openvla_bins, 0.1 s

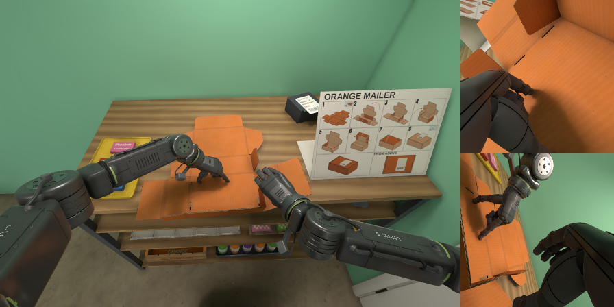R 104 93 566, 9 5 99, -68 -72 10, 57, tips 12 4 104, 18 74 106, 3 74 105, -10 75 102, -23 75 92. L -59 97 734, -2 65 76, -100 5 -7, 59, tips 13 8 103, 13 -91 103, 5 -37 62, -9 -33 56, -17 -32 50. Base. Head -3 49. Camera 631, 0 -65 -76

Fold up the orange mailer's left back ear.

128 128 128 128 128 128 182 128 128 128 128 128 128 128 128 128 128 128 128 128 128 128 128 128 128 128 128 128 183 128 128 128 128 128 128 128 128 128 128 128 128 128 128 128 128 128 128 128 128
